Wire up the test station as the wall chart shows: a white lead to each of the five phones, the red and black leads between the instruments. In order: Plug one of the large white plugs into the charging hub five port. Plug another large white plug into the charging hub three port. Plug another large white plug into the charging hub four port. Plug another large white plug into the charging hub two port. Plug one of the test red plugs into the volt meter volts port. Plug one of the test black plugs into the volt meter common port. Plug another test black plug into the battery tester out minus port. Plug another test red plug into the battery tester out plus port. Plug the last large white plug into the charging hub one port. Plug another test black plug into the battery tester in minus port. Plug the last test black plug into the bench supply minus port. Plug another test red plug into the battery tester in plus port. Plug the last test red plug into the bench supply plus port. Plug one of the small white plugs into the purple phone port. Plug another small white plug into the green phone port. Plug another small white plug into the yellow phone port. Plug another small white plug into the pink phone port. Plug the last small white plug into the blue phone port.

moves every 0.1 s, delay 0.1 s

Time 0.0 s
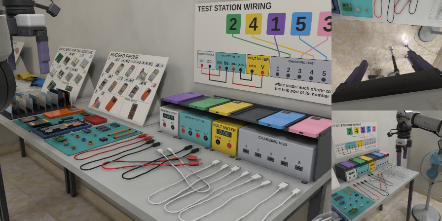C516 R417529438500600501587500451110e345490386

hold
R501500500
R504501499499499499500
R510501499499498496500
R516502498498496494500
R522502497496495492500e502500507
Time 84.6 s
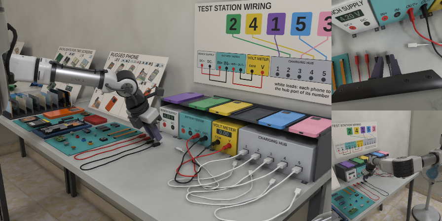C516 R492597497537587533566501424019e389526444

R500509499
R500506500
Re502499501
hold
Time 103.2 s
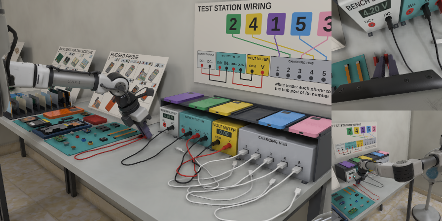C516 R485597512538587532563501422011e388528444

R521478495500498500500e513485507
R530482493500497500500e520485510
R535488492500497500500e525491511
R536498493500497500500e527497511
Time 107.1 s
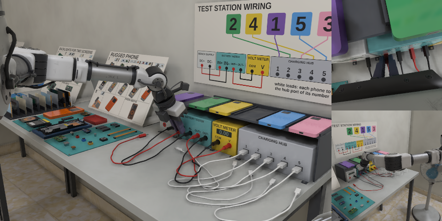C516 R513595510536587534568500427011e411527451

R499500500500500500510
R499500500500500500507
hold
hold
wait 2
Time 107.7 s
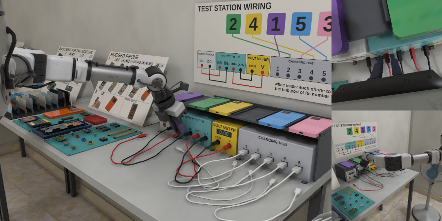C516 R513595510536587534569500427018e411527451

R500499499
R499497498
R497493497
R494489497
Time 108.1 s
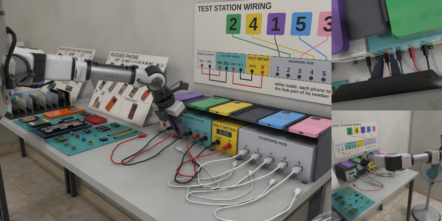C516 R512593509536587535569500427018e410526451

R490486498
R483485500500501500500
R474485505500502500500e478492495
R465489509500502500500e473494493
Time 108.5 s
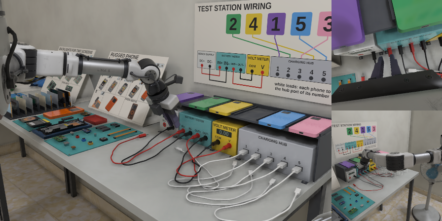C516 R505587510537586534568500426018e403523450

R459494513500502500500e471498491
R457501514500503500500e472502490
R459508514e474507489
R465512512500502500500e480510491
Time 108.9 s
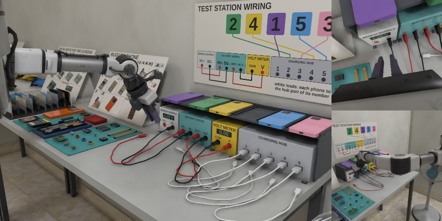C516 R487587516538586533565500424018e391523445

R474513509e486509493
R484512505
R492509503
R497505501
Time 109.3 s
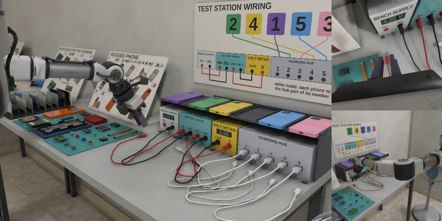C516 R479591519539586533564500423018e386527443

hold
R500500500
hold
R500501500500501500500
R500505500499502500500
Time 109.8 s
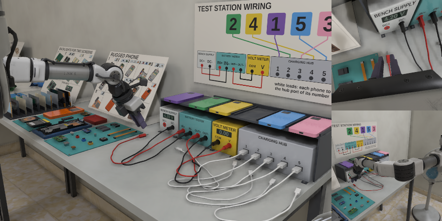C516 R479592519539586532564500423018e386527443

R500509500499503500500
R500513500500504500500
R500515500500504500500
R500514500
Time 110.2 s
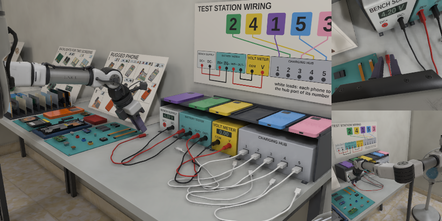C516 R479597519540587529559500420018e387531443

R500511500500501500500
R500508500e502501501
R500505500
hold
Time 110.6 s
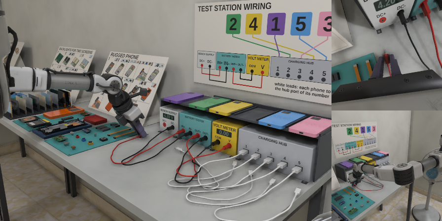C516 R479601519541587529559500419018e388532443

hold
hold
R500500500500500500482
hold
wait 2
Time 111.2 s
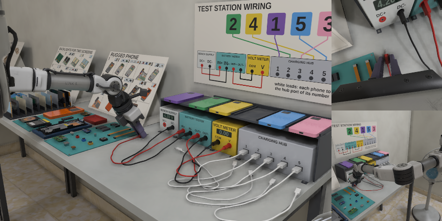C516 R479601519541587529559500419012e388532443

hold
hold
R500499500
R500496500
R500492500
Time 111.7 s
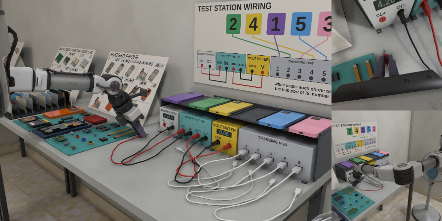C516 R479600519541587529559500419011e388532443

R502487501500499500500
R507482502500498500500
R514478505500497500500
R519480507500496500500
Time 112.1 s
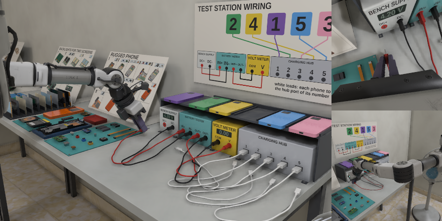C516 R482593520540587530561500421011e390529444

R523490509500494500500e522491510
R524500510500494500500e525496510
R519508508501495500500e521502508
R512511506501497500500e513504504
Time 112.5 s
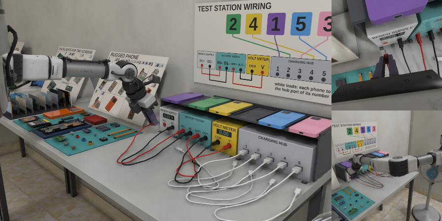C516 R491592523537587533567500426011e399527448

R506508504
R503504502
hold
hold
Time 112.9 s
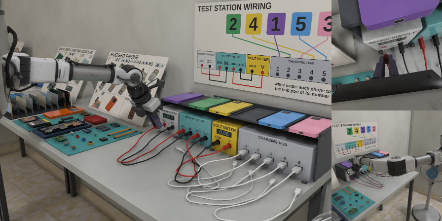C516 R493595524537587534568500427011e401528449

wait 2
R501500501500499500500
R503500502
R504500503
R504500504
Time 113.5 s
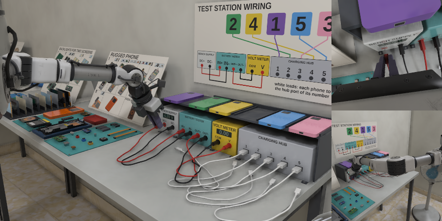C516 R494595525536587534569500427011e403528449

R503500504
R504500503
R505500504500500500500
R505500505
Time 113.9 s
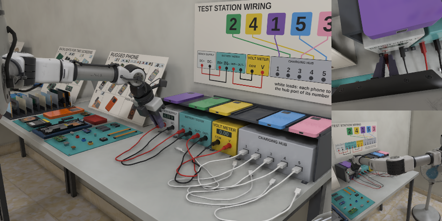C516 R495595527536587534569500427011e405529450

R505500505
R505500505
R506500505
R506500506
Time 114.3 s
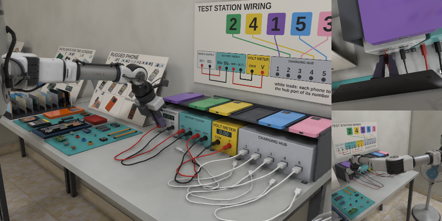C516 R496595528535587533568500427011e407529450

R505500504
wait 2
R503500502
R501500501
R500500500
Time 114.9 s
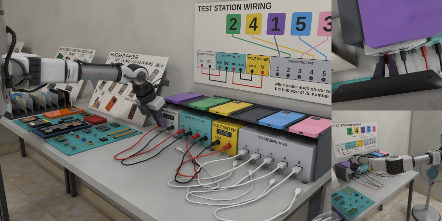C516 R496595528535587533568500427011e407529450

R500500499
R500500498
hold
hold
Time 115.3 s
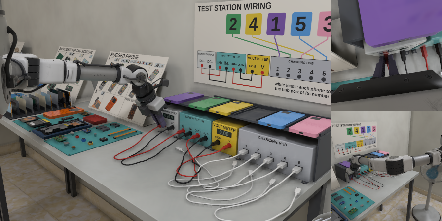C516 R496595528536587534569500427011e406529450

R500500500500500500500
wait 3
R500500500500500500510
R500500500500500500507
hold
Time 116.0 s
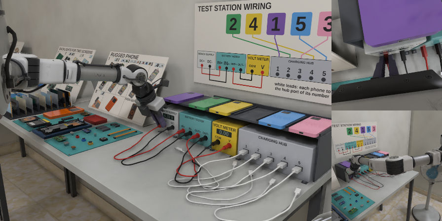C516 R496595528536587535569500427018e407529450

hold
R499499499
R498497498
R497494497
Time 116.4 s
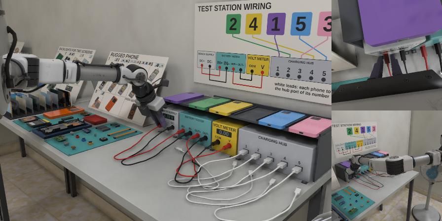C516 R496594527536587535569500427021e406529450

R497490495499499500500
R497487493499497501500
R499485490499494501500
R501485487498490502500
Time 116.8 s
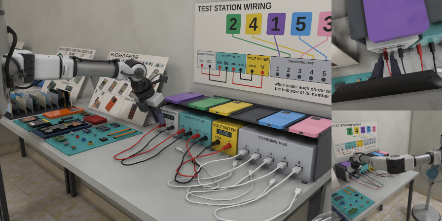C516 R495589524534587535572500431018e403525450

R504488485497486502500
R507493484496484503500e510482502
R508497484496483503500
R508499483496483502500
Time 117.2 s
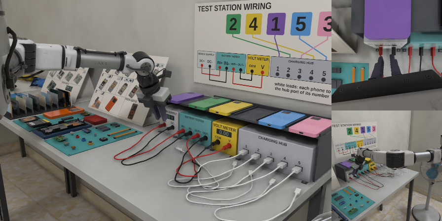C516 R497585518522590538586500449018e407519450

R507500483496483502500
R507500483495482502500
R508500483495482502500
R508500484495483501500
